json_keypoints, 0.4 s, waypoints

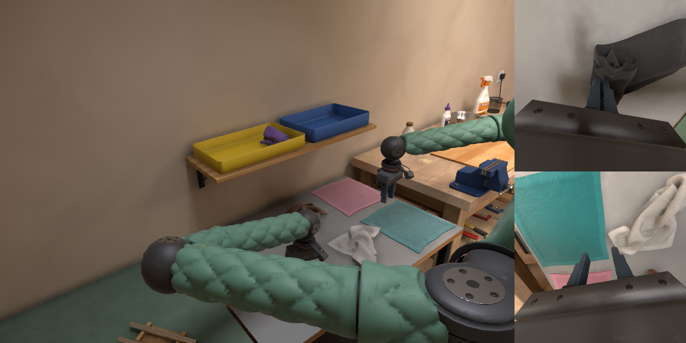R 620 -362 162, 0 0 -100, -9 100 0, 40. L 625 86 25, 3 10 -99, 21 97 11, 4. Camera -49 678 856, 75 -50 -43, -57 -82 -6
{"right": {"points": [619.6, -362.0, 282.2, 622.4, -391.9, 162.2, 617.1, -331.9, 162.2]}, "left": {"points": [621.5, 73.9, 144.0, 627.3, 97.7, 26.0, 622.4, 74.9, 23.5]}}

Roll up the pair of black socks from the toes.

{"right": {"points": [619.6, -362.0, 282.3, 622.4, -392.1, 162.2, 617.0, -331.6, 162.3]}, "left": {"points": [621.6, 73.3, 144.8, 628.2, 102.1, 27.3, 621.1, 68.5, 23.7]}}
